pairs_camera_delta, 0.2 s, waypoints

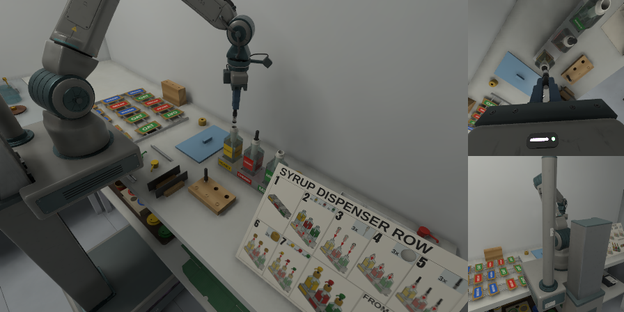R 5 -174 786, -6 77 64, 11 64 -76, 11. Base. Camera 648, 6 -76 -64

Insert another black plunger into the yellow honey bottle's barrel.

position x=+1 y=+2 z=+6 rotation rx=+0.2 ry=+0.1 rz=-0.1 grip=-11 | base forward=+0 left=+0 turn_left=+0.0
